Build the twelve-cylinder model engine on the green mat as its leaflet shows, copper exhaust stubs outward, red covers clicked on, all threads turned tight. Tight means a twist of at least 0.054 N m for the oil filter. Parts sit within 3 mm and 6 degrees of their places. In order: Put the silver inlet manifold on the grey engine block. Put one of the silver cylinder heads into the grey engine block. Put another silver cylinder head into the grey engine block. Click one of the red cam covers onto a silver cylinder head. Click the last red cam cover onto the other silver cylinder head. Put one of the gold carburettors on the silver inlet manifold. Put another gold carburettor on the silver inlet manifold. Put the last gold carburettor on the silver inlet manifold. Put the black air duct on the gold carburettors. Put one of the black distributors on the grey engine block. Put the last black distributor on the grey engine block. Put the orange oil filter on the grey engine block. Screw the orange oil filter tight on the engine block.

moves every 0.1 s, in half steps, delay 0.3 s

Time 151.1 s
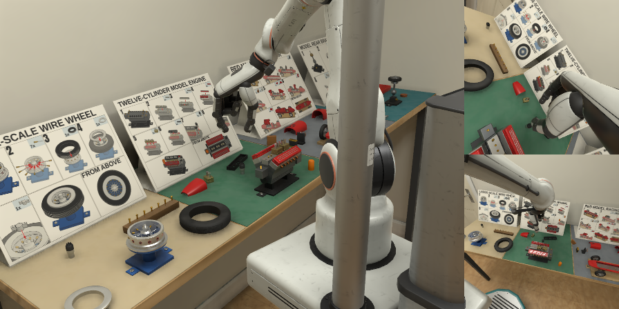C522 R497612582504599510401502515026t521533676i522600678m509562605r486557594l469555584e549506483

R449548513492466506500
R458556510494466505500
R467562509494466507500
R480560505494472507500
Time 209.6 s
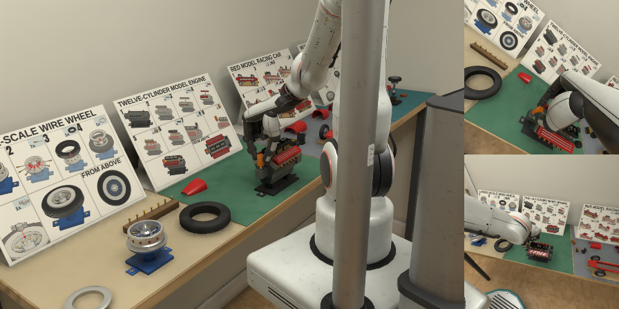C522 R515627560496600502422496563004t521548676i523584678m509564589r486561580l469560572e555503459

R498500501
R497500499
R500500496
hold
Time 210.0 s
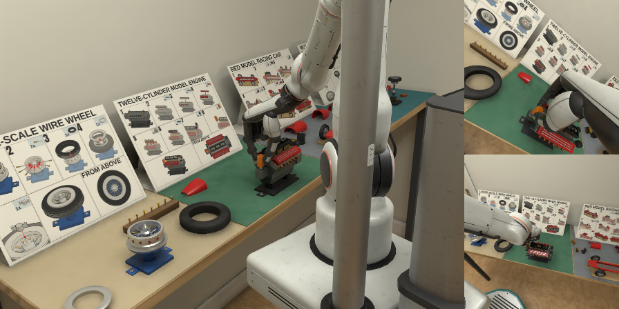C522 R515627560496600502422496563004t522549676i523584678m509564589r486561579l469560572e555503459

R502500499
R501502502
R501506502
R500508500
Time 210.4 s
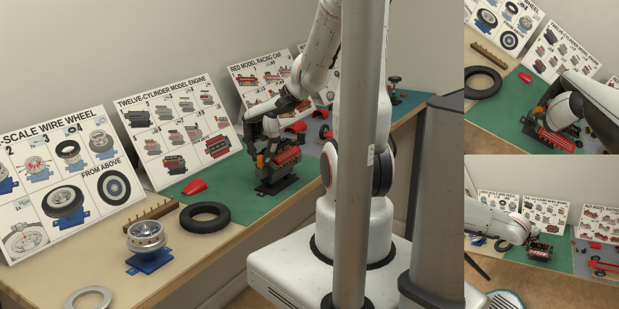C522 R515627559496600502422496563004t522549676i523584678m509564589r486561579l469560572e555503459

R502510499
R500510500
R500500500
R500498500
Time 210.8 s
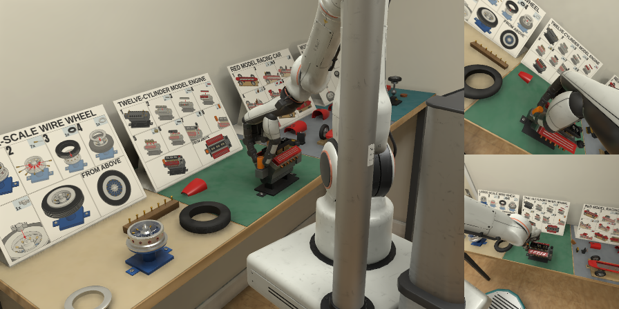C522 R515629560496600502422496563004t522548676i523583678m509564589r486561579l469560572e555503460

hold
hold
hold
hold
Rt501512497i501488497m500500501r500500501l500500501
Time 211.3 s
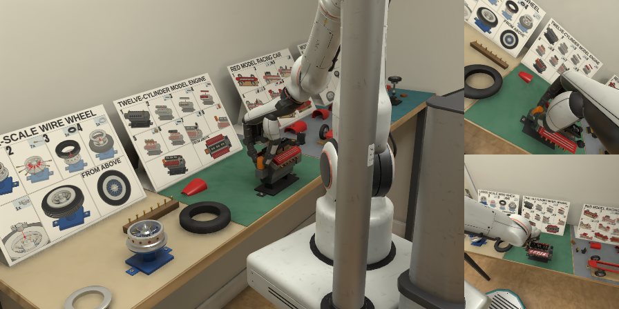C522 R515629560496600502422496563004t522548676i523583678m509564589r486561579l469560572e555503460

Rt500500499i500500499m500500502r500499502l500499502
Rt500495500i501505500m500499504r500499503l501499503
Rt496497500i504504500m500499504r500499503
Rt490500500i510501500m500500503r500500503l501500502
Rt486505500i513495500m500500503r500500502l500500502
Rt487508500i512493500r500500502
Rt493509499i505492499m500500502l500499502
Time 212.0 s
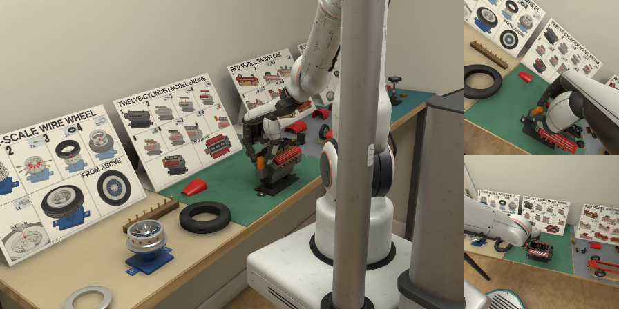C522 R515629560496600502422496563010t521544676i524587678m509563592r486560583l469559575e555503461

Rt499511498i498490498r500499502
Rt504514497i493487497m500500502
Rt507511498i494491498l501500501
Rt507511498
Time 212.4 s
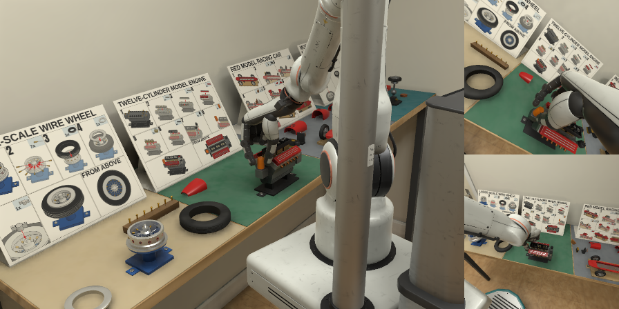C522 R515629559496600502422496563000t511550677i539579677m509563596r486560585l469558577e555503460

Rt508511498i496493497r500500501
Rt508512496i495493496
Rt509512496i495493496
Rt510513495i495491495m500500501
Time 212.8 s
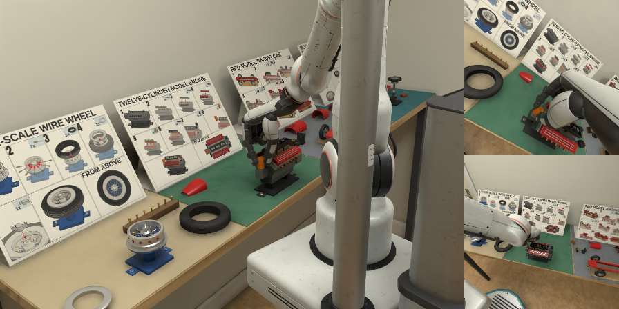C522 R515628559496600502422496563000t513550678i534576678m509563597r486559587l469558578e555503460

Rt509513495i495490496
Rt508514495i495489496
Rt507515495
Rt500501499i497501500
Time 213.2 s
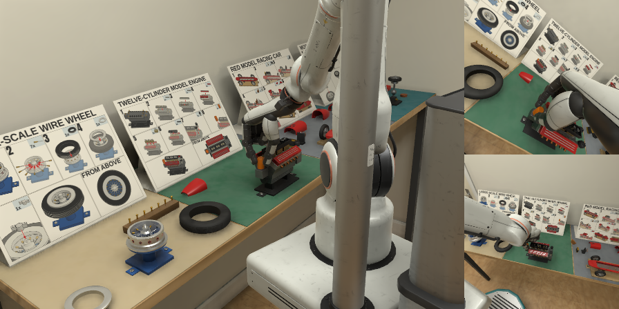C522 R515629559496600502422496563003t519548677i529581678m509563598r486559587l469558578e555503460

Rt498498499i498503500l500500501
Rt498496499i499505500
Rt496497500i501504500
Rt491499500i507502500
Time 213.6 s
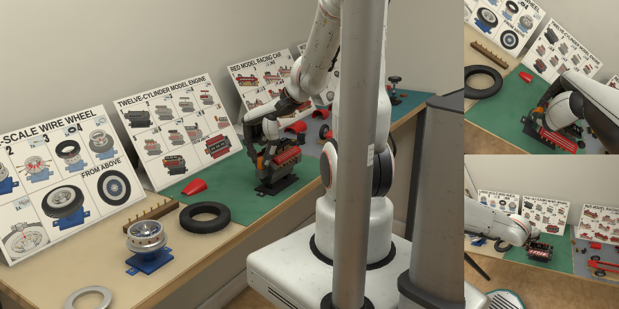C522 R514629559496600502422496563005t526547677i523583678m509563598r486559587l469558578e555503461

Rt485504500i512497500
Rt484508500i514493500
Rt490509500i509492500
Rt496510499i501491499
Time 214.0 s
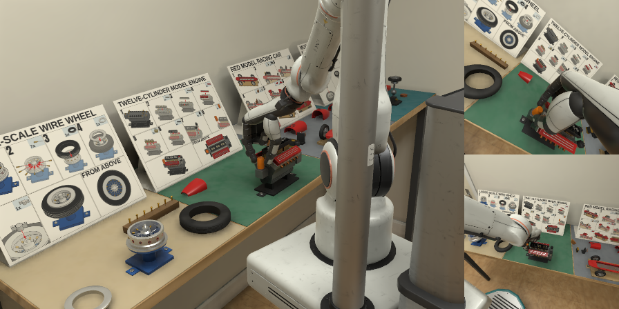C522 R515629560496600502422496563010t518544676i527587678m509563598r486559588l469558579e555503461

Rt502513497i495488497
R503500505t506515496i494487496
Rt507511497i496493497
Rt508510498i496493497
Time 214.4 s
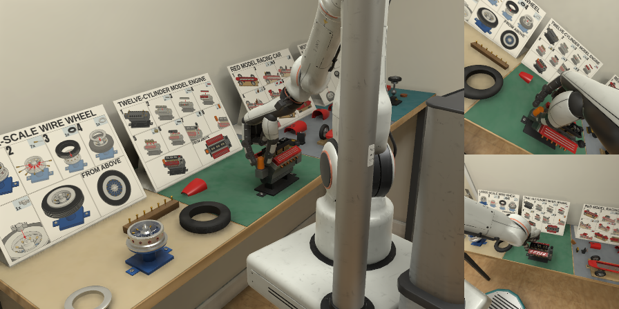C522 R515628559496600502422496563000t512550678i537577678m509563598r486559588l469558579e555503460

Rt508511497i495493496
Rt509511496i495492496
Rt509512496i494492496
Rt509513495i494491496
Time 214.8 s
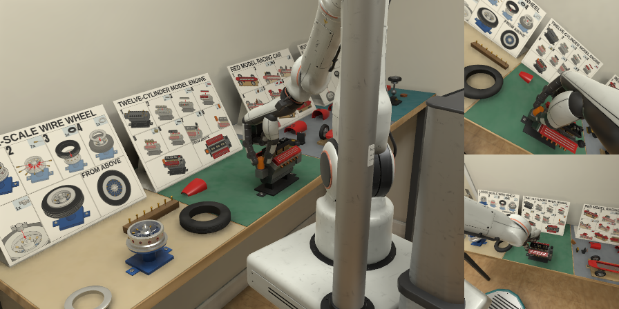C522 R515629559496600502422496563000t514550678i534577678m509563598r486559588l469558579e555503460

Rt508514495i494489496
Rt507515495
hold
Rt499499499i498502500
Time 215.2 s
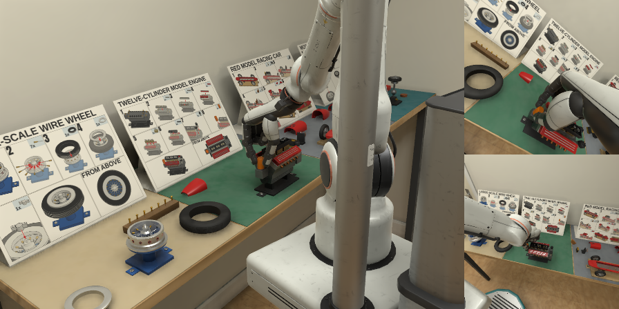C522 R515629559496600502422496563003t521548677i527582678m509563598r486559588l469558579e555503460

Rt497496499i498505500
Rt497496499i499505500
Rt493498500i505503500
Rt488502500i511499500
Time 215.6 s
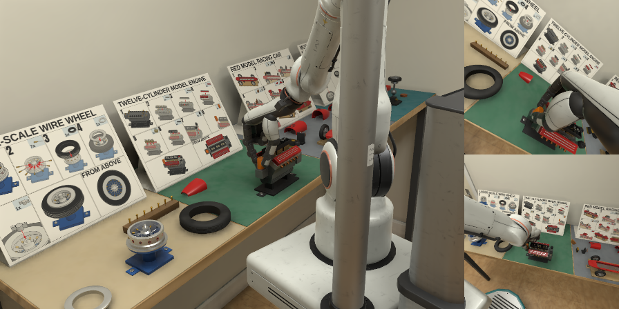C522 R515629559496600502422496563006t526547677i523584678m509563598r486559588l469558579e555503461

Rt484506500i514495500
Rt487508500i512493500
Rt493509499i504492499
Rt500511498i497489497
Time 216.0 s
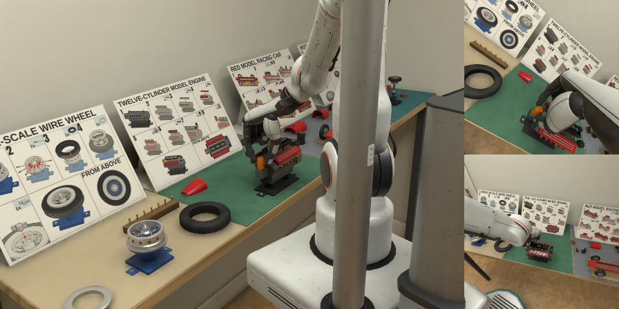C522 R515629560496600502422496563009t515545676i531586678m509563598r486559588l469558579e555503461

Rt504515497i493487496
Rt507511498i495492498
hold
Rt508511497i496493497
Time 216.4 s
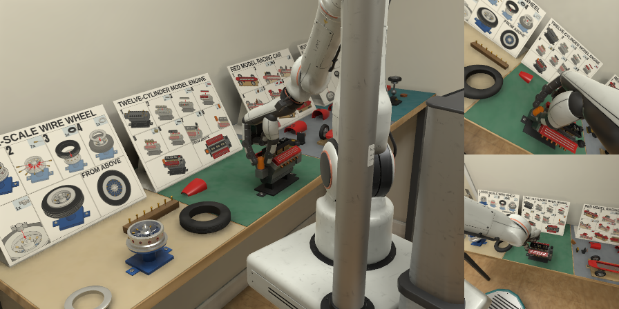C522 R515629559496600502422496563000t512551677i537576677m509563598r486559588l469558579e555503460

Rt508511496i495492496
Rt509512496i494492496
Rt509513495i494491495
Rt509514495i494490496
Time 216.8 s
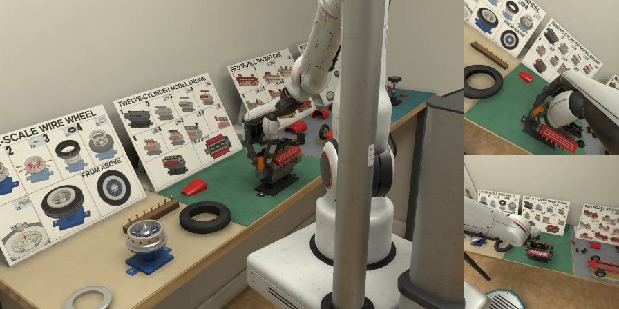C522 R515628559496600502422496563000t514550678i534578678m509563598r486559588l469558579e555503460

Rt507515495i495489496
Rt506515495
Rt500500499i498501500
Rt498497499i499504500
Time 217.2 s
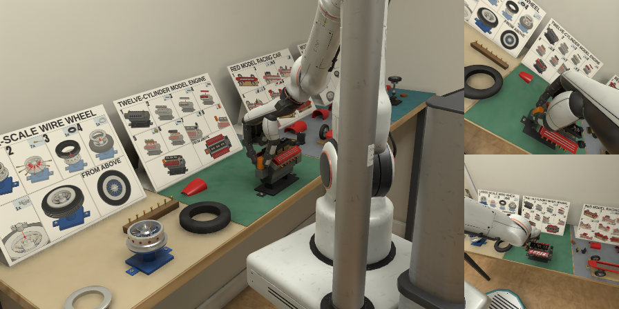C522 R515629559496600502422496563004t523548677i526582678m509563598r486559588l469558579e555503460

Rt497496499i499505500
Rt495497500i502504500
Rt490500500i508501500
Rt485504500i514496500
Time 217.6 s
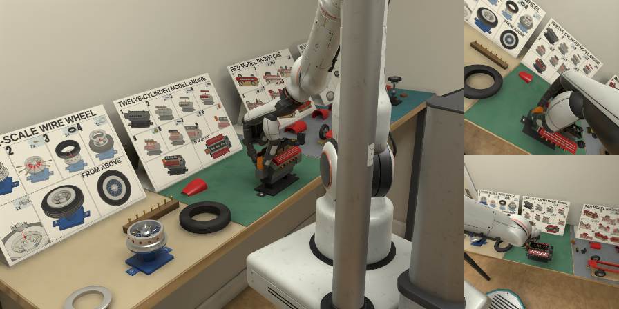C522 R515629559496600502422496563006t526546677i522585678m509563598r486559588l469558579e555503461

Rt485508500i514493500
Rt491509499i507492499
Rt497511498i499490498
Rt503514497i494488497
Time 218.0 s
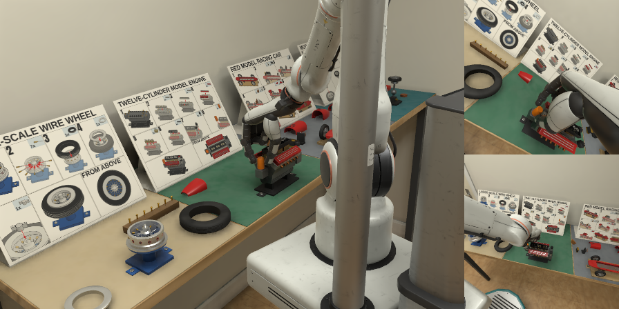C522 R515629560496600502422496563007t514546677i534585678m509563598r486559588l469558579e555503461

Rt505515497i494488497
Rt507511498i496492498
Ri496493497
Rt508511497i495493496
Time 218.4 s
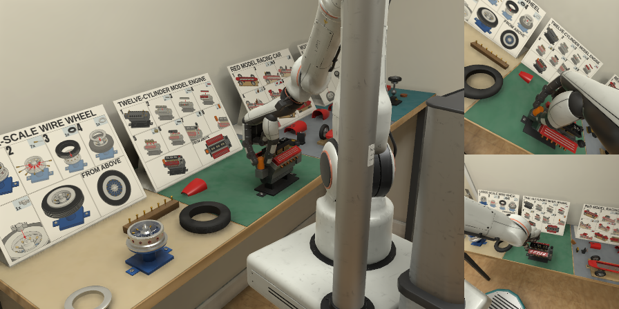C522 R515629559496600502422496563000t512551677i536576677m509563598r486559588l469558579e555503460

Rt509511496i494492496
Rt510512495i494491496
Rt509513495i494490496
Rt508514495
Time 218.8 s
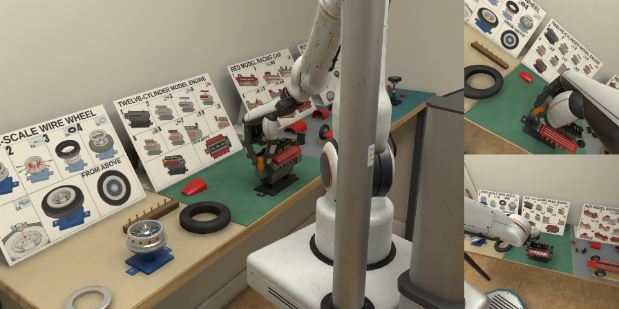C522 R515629559496600502422496563000t515550678i533579678m509563598r486559588l469558579e555503460

Rt506515495i497488496
hold
Rt499499499i498503500
Rt498496499i499505500
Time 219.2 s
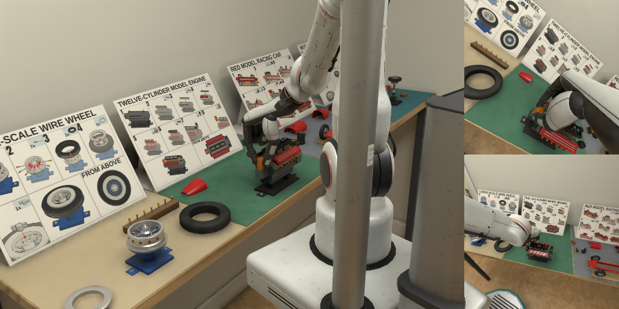C522 R514629559496600502422496563004t524547677i525582678m509563598r486559588l469558579e555503461

Rt496496499i500505499
Rt492498500i506503500
Rt487503500i512499500
Rt484507500i514494500
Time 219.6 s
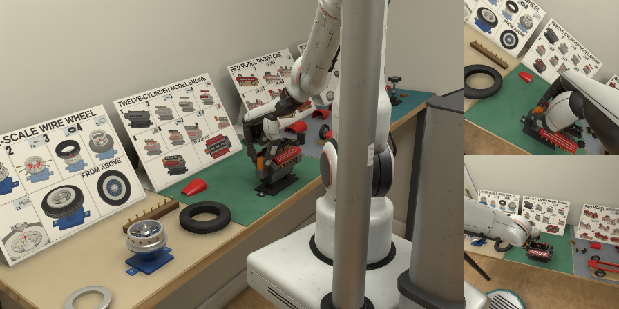C522 R515629560496600502422496563008t524545676i522586678m509563598r486559588l469558579e555503461

Rt489509500i510492500
Rt494510499i502491499
Rt501512498i496489498
Rt505515497i494487496
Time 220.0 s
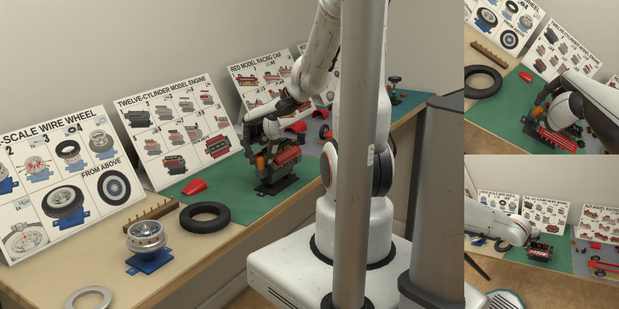C522 R515629559496600502422496563004t513548677i537583678m509563598r486559588l469558579e555503461

Rt507511498i496492498
Ri496492497
Rt508510497i495493497
Rt508511496i494492496
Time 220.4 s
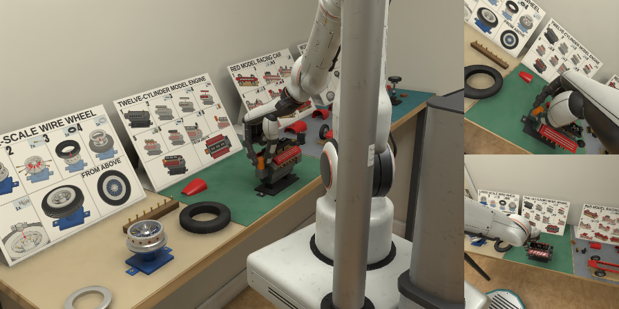C522 R515628559496600502422496563000t512551678i536576678m509563598r486559588l469558579e555503460

Rt509512495i494492495
Rt509513495i494491495
Rt509514495i495489496
Ri496488496
